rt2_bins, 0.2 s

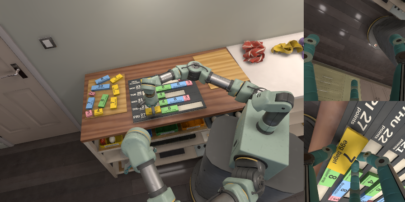R 609 -91 60, 4 -7 -100, 55 -83 8, 31, tips 0 -48 147, 10 7 146, -9 7 146. L 424 336 289, 0 0 -100, 0 -100 0, 142, tips 0 82 147, 71 -41 147, -71 -41 147. Base. Camera 237 520 1041, 32 -53 -79, -91 -40 -10

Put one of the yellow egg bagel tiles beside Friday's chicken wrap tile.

0 128 128 125 134 127 129 225 128 128 128 128 128 128 128 128 128 128 128 128 128 128 128 0 128 128 128 128 128 128 128 128 128 128 128 128
